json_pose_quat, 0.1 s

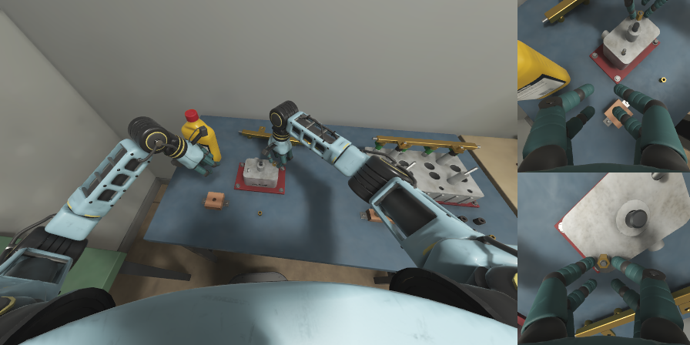R 557 -103 91, -1 0 -100, 72 69 -1, 21, tips 18 -19 132, 19 18 131, -19 18 131, -19 -18 131. L 489 145 176, 28 -38 -88, -81 -59 0, 26, tips 19 21 131, 19 -21 131, -19 -21 131, -19 21 131. Base. Head -3 56. Camera 125 -3 648, 56 -3 -83, -5 -100 0
{"right": {"position": [0.557, -0.103, 0.091], "rotation": [0.002, -0.393, -0.919, 0.002], "gripper": 0.021, "thumb": [0.018, -0.019, 0.132], "index": [0.019, 0.018, 0.131], "middle": [-0.019, 0.018, 0.131], "ring": [-0.019, -0.018, 0.131]}, "left": {"position": [0.489, 0.145, 0.176], "rotation": [0.109, 0.865, -0.439, 0.218], "gripper": 0.026, "thumb": [0.019, 0.021, 0.131], "index": [0.019, -0.021, 0.131], "middle": [-0.019, -0.021, 0.131], "ring": [-0.019, 0.021, 0.131]}, "base": [0.000, 0.000, 0.000], "head": [-0.053, 0.976]}

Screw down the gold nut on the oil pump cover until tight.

{"right": {"position": [0.560, -0.101, 0.090], "rotation": [0.002, -0.299, -0.954, 0.003], "middle": [-0.019, 0.019, 0.131], "ring": [-0.019, -0.019, 0.131]}, "left": {"thumb": [0.019, 0.021, 0.130]}}
